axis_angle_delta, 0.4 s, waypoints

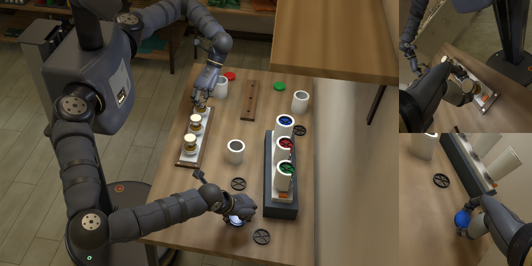R 545 -244 15, 2 1 -100, 77 64 2, 45, tips 16 17 125, 24 77 126, 6 77 125, -10 43 56, -22 42 51. L 344 187 94, -2 -1 -100, 35 94 -1, 38, tips 15 -20 124, 24 -74 125, 6 -73 125, -10 -42 56, -22 -41 51. Base. Camera 572 -934 1075, -14 69 -71, 98 21 0

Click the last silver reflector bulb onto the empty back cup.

right position: 0.0 0.0 0.0; rotation: 0.64 -0.76 0.04 0.1; gripper: 3.0; thumb: 0.1 1.5 -0.2; index: -0.1 -0.8 -0.1; middle: 0.0 -0.8 -0.2; ring: 0.0 0.0 0.0; little: 0.1 0.0 0.0
left position: 0.0 0.0 -0.4; gripper: 2.3; thumb: 0.3 -3.5 -1.3; index: -0.1 1.8 -0.5; middle: 0.0 1.7 -0.6; ring: 0.0 -0.1 0.1; little: 0.0 0.0 0.1
base: 0.0 0.0 0.0
